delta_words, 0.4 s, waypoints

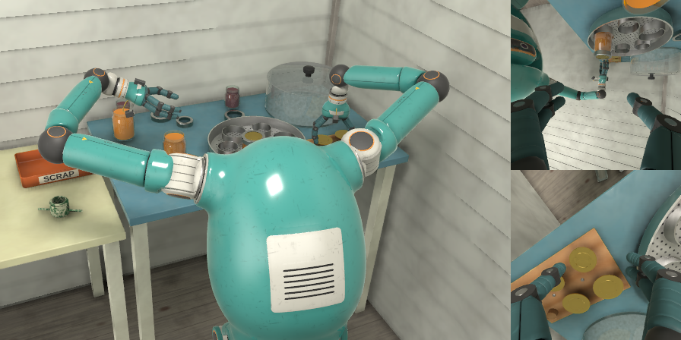R 307 984 1694, 0 100 0, -100 0 9, 88, tips 0 -53 145, 12 52 147, -12 52 147. L -205 810 1565, 93 34 13, -14 1 99, 91, tips 0 55 145, 12 -54 146, -12 -54 146. Base. Camera 1058, 3 55 83, 100 -5 0

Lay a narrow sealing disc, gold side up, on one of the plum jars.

R right 21 down 17 away 5 tipaway 0 close 19t500508500i500489500m500488500 L open 1t500500500i500500500m500500500 B500500500
